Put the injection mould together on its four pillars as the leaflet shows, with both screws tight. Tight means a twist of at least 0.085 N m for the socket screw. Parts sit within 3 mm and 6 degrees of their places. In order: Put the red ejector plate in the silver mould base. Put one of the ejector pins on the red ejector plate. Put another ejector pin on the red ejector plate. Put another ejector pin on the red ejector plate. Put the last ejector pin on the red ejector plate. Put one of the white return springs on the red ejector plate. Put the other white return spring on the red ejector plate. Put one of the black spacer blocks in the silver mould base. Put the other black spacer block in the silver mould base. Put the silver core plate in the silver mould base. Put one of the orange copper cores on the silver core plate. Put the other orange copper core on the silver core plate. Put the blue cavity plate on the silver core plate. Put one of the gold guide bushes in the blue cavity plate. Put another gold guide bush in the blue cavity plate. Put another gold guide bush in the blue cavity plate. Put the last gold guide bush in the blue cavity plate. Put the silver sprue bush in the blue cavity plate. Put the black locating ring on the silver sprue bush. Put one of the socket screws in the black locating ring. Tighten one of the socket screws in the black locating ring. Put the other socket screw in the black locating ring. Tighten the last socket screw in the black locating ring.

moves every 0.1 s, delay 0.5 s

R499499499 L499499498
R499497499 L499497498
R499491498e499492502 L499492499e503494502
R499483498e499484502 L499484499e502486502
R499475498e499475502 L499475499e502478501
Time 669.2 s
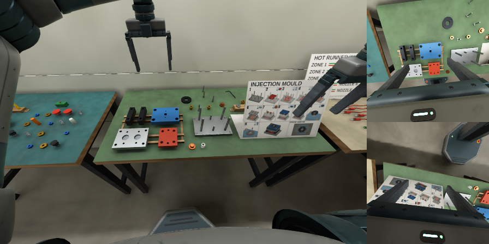C548 R612570325500600500400500490128e654503251 L467558384500600500600500510128e410503321

R499469498e498471502 L499469498e503474501
R499468498e498470502 L499468498e504473501
R499468499e498471502 L499469498e504474501
R499472499e499473503 L499472499e503475501
R499473499e499473503 L499473499e502476501
R499473499e500473503 L499473499e502475502
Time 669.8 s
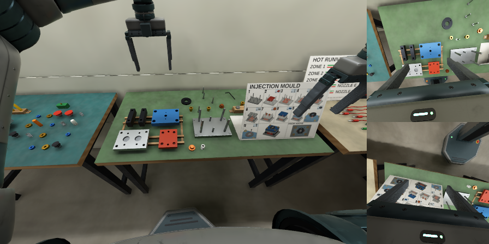C548 R612569325500600499400500490128e654501251 L467558384500600500600500510128e411502321

R499472498e499472502 L499472498e502475501
R499472498e499473502 L498473498e502475501
R499474498e499474502 L498474498e502476501
R499477499e500476503 L499478499e502478502
R499484499e501480504 L499484499e501482503
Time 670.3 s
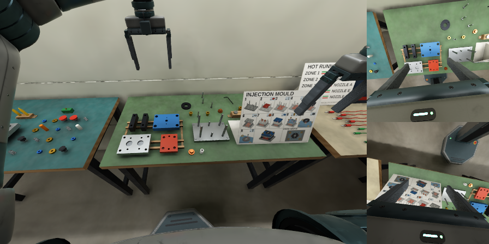C548 R612568325500600499400500490128e654501251 L467557384500600500600500510128e411501321

R499491499
L499497498
hold
R499498498
hold
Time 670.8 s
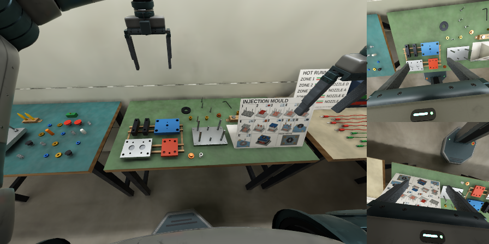C548 R612568325500600500400500490128e654501251 L467557384500600500600500510128e411502321

hold
B500499500
B502494503
L499499499 B504486506
B507477510
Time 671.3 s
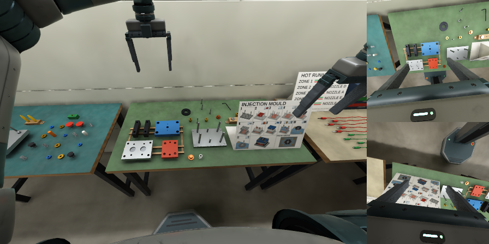C548 R612570325500600499400500490128e654503251 L467559384500600500600500510128e410503321

B510468514
B513460518
B516453520
B518448523
B519443525
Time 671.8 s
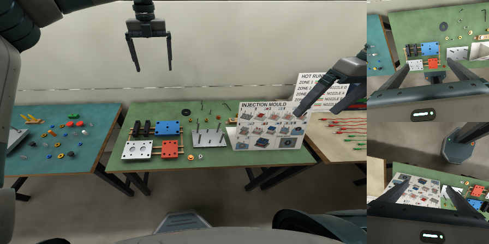C548 R612569325500600500400500490128e657503253 L467559384500600500600500510128e413503322

B520439527
B521437528
B521436529
B521437528
B521439527
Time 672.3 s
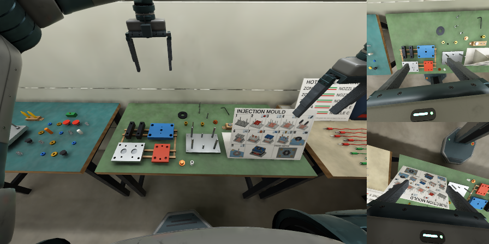C548 R612570325500600500400500490128e654503251 L467559384500600500600500510128e411503321

B519442526
B518445524
B516451522
B514458519
B511465515
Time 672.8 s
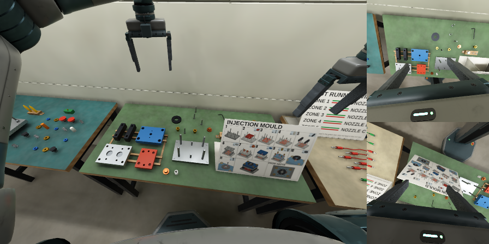C548 R612570325500600499400500490128e654503251 L467559384500600500600500510128e410503321

B508473512
B505482508
B503491504
hold
hold
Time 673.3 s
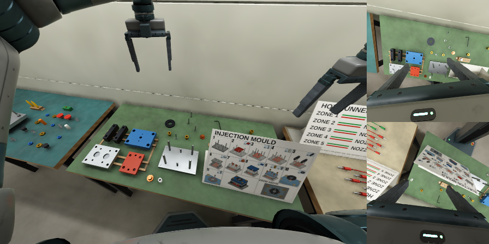C548 R611570325500600499400500490128e654503252 L466559384500600500600500510128e410503321

hold
hold
hold
hold
hold
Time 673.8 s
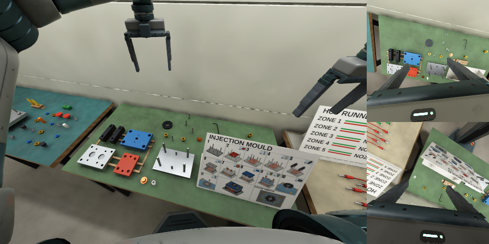C548 R611569325500600499400500490128e653502251 L466558384500600500600500510128e409503320

L498501498501501500500
L500503498501503499500
L503505498502505499500e500502501
L506507499503506498500
L508508501504507497500e498500499
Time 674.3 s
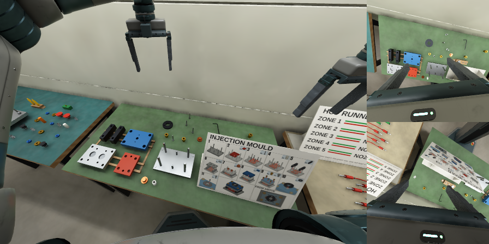C548 R612570325500600499400500490128e654503251 L467559384500600500600500510128e410503321

L509507504505508496500e497501499
L511506507507508495500e496501499
L512504510508508494500e496502500
L515502513510507492500e494503500
L517500515511508491500e492504499
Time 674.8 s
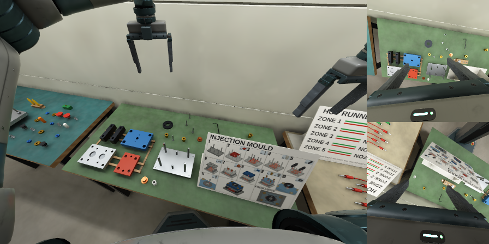C548 R612570325500600499400500490128e654503251 L468561384501600502600499504128e409504321

L519497517513508490500e491505499
L521494518514509489500e490506499
L523491519515509488500e489506499
L524488519517510487500e488506499
L526484518518511487500e487506498
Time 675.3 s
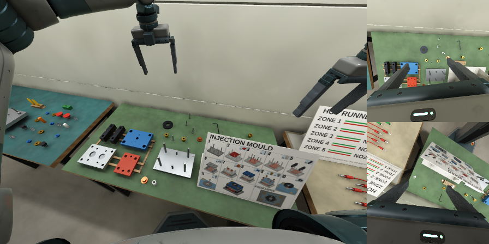C548 R612569325500600499400500490128e654503251 L473563388509599511599492493128e407504320

L527480516519512486500e486507497
L528475515520512486500e486507497
L529471512521512485500e485507496
L529466509523513484500e484508496
L529461505524513484500e483508495
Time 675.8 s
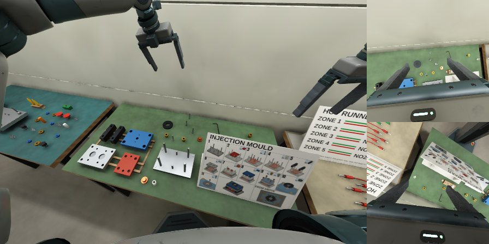C548 R612570325500600499400500490128e654503251 L483561397527592529595479477128e402505319

L527456501526514484500e482509495
L524451498528514485500e483508495
L518447496533515489500e482506493
L510445495541516497500e483502491
L501450495547515506500e485497490
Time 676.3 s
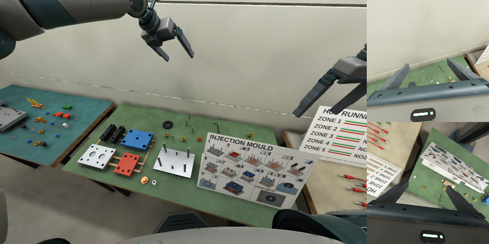C548 R612570325500600499400500490128e654503251 L497549404554569548581471450128e394508316

L495458494549514514500e487493489
L493466492549513519500e490490489
L493473490548512522500e492488489
L495478485547512524500e493487488
L496482480546513525500
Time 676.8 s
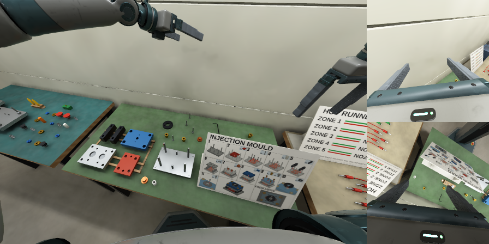C548 R612570325500600499400500490128e654503251 L506528404574534558563493423128e387508313

L498486474545514526500
L499490469545516525500
L500493463544518525500
L501497457543520524500e491491487
L501500450542523523500e490492487
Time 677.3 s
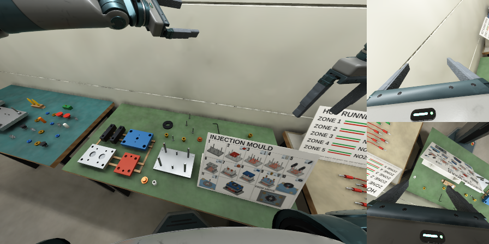C548 R612570325500600499400500490128e654503251 L504515400579513559538565434128e382503307

L499507444540526522500e488496488
L495514440538528522500e488496487
L490522438536529523500e488497487
L483530440535529524500e488498487
L476537444533529524500e489498487
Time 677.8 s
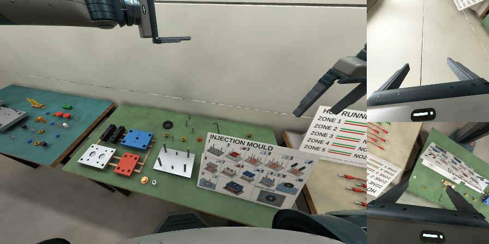C548 R612570325500600499400500490128e654503251 L504511386589509545495599489128e378498301

L470543449530529525500e489499488
L464546455528528525500e490499489
L457547461525527526500e491499489
L451548467523526526500e491499489
L447547472521524526500e492499489
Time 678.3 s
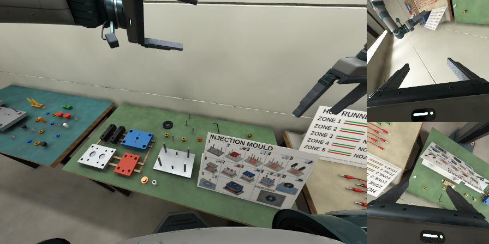C548 R612570325500600499400500490128e654503251 L501520361596525514471581551128e372497294

L444544478519523526500e492499490
L441541483517522526500e493499491
L439536488515520526500e494499492
L439532491513518525500
L440527494512517524500
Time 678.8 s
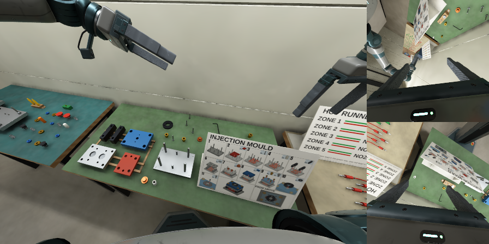C548 R612570325500600499400500490128e654503251 L486538344584554495475545586128e367496289

L441523496510515523500
L443518498509513522500e495500493
L447514499507512520500
L450511500506510519500
L454508501505509517500
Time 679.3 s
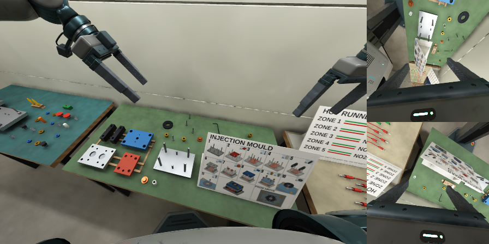C548 R612570325500600499400500490128e654503251 L459557337552585491496512599128e362496283

L459505501504508515500
L464503500504507514500
L469501500503505512500e498501498
L474500500502504510500e498502499
L479500500502503508500e499502500
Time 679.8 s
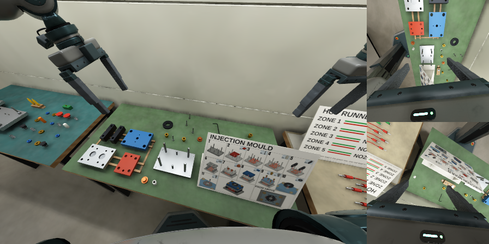C548 R612570325500600499400500490128e654503251 L437564337526597495512502599128e360497280

L484500500501502506500e500501501
L489499499501501504500
hold
hold
hold
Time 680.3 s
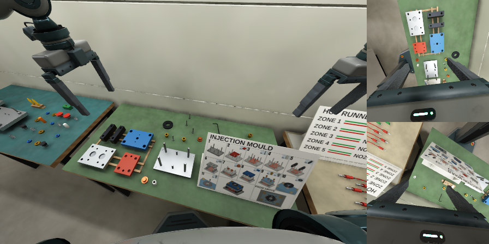C548 R612570325500600499400500490128e654503251 L421566338505600499522500597128e358497278

hold
hold
hold
L498499497
hold
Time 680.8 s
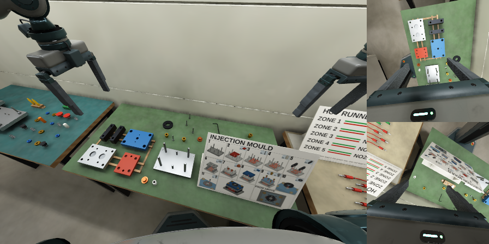C548 R612570325500600499400500490128e654503251 L418566338500600500524500597128e358497277

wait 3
L500493499
L500490498
L501503495
L501525491
L501547488e493517505
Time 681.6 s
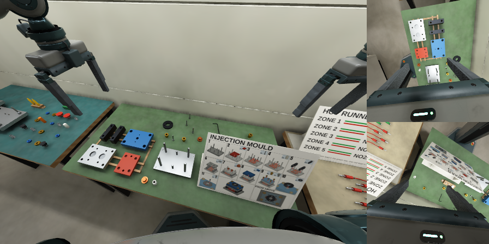C548 R612570325500600499400500490128e654503251 L417566338500600500524500597128e358497277

L500558487e492521506
L501564486500500500500e492523508
L501565486e492526510
L502565486e494527512
L502565486e492535513
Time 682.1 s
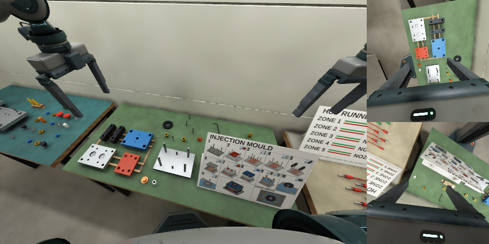C548 R612570325500600499400500490128e654503252 L418572336500600500524500597128e356499277

L502565485e492542514
L502565485
L501565486
L502565486e495546512
L502565486
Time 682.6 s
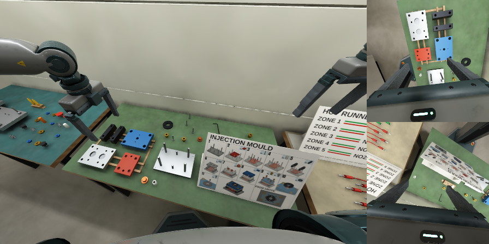C548 R612570325500600499400500490128e655503251 L419597331500600500524500597128e354508280

L502565486
L501564486e501547510
L501560487e501549507
L501548490
L501533493
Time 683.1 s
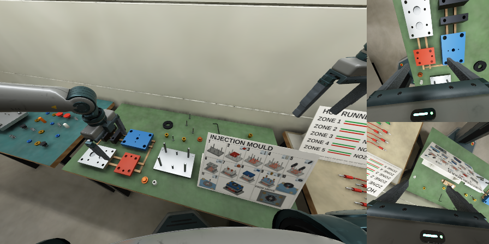C548 R612570325500600499400500490128e655503251 L420629325500600500524500597128e351530287

L500517497501501500500
L500507498
hold
hold
hold
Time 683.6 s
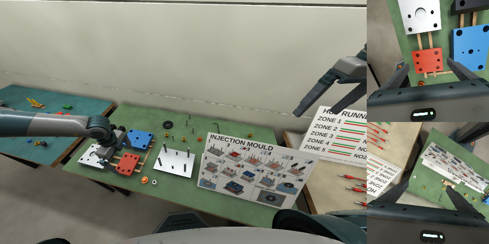C548 R612569325500600499400500490128e655503251 L420652321500600499524501597128e351545290

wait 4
L501503499
L502508500
L503513500
L502516500
L501516499
L500514499
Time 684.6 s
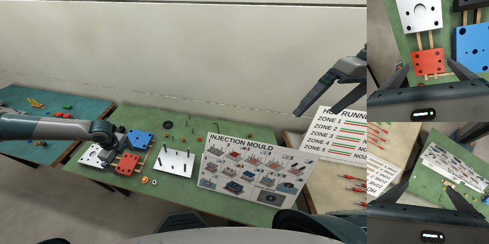C548 R612569325500600499400500490128e654503251 L420655320500600500524500597128e351549290

hold
hold
hold
L500500499500499500460
L500500499500499500460
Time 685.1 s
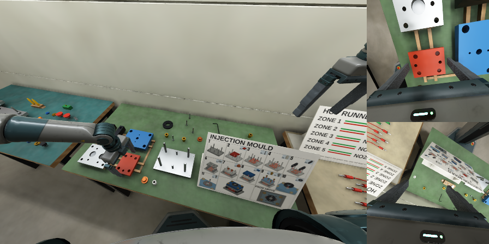C548 R612569325500600499400500490128e654503251 L421661321499600500524500597128e353553292

L499500499500500500460
L499500499500500500490
L499499499500500500490
L499499499500500500490
hold
